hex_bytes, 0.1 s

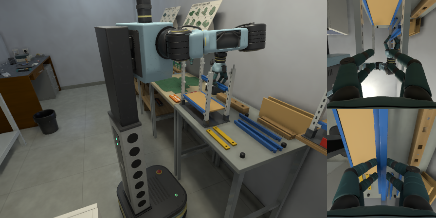R 315 369 993, 0 100 0, 94 0 34, 13, tips 19 -15 129, 19 14 129, -19 15 129, -19 -14 129. L 165 273 1201, 33 34 -88, 94 0 35, 30, tips 18 23 131, 19 -23 131, -19 -23 131, -19 23 131. Base. Camera 1350, -2 47 88, 100 3 0

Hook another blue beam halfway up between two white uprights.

80480682E800800800FFF800800800800800800800800800800800800800800800800800800BBD800800800800800800800800800800800800800800800
